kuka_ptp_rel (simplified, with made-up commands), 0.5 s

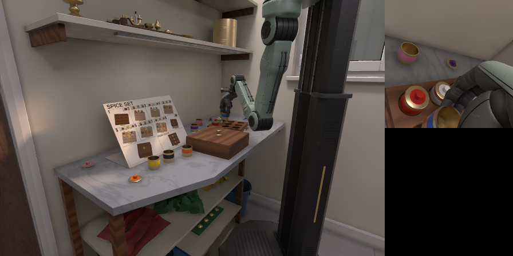R joints 74 6 124 0 -92 -1, 235 -465 116, 0 0 -100, 29 -96 0, 44, tips 20 24 148, 31 87 150, 8 88 150, -13 52 68. Torso joints 665. Base. Camera 383 941 402, 6 -96 -27, -100 -6 0

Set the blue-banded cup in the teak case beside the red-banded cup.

PTP_REL {A1 0.08, A2 -3.12, A3 -4.88, A4 0.05, A5 7.99, A6 -0.14}
GRIP(29.3)
